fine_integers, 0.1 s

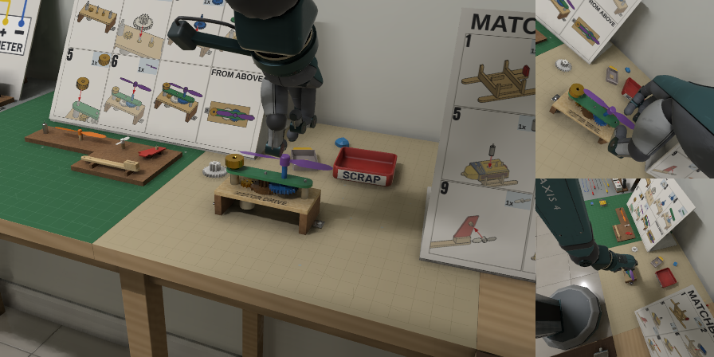R 529 -33 113, 0 0 -100, 99 -10 0, 11, tips 17 28 106, 18 65 107, 6 43 73. Base. Camera -12 -189 364, 84 28 -46, 33 -94 2
52854,-3305,11266,-23295,-21038,51,1124,1717,2782,10580,1763,6476,10695,603,4337,7340,0,0,0

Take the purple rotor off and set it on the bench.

52862,-3304,10757,-23343,-21037,55,1285,1715,2721,10690,1762,6694,10781,601,4334,7450,15,0,-4
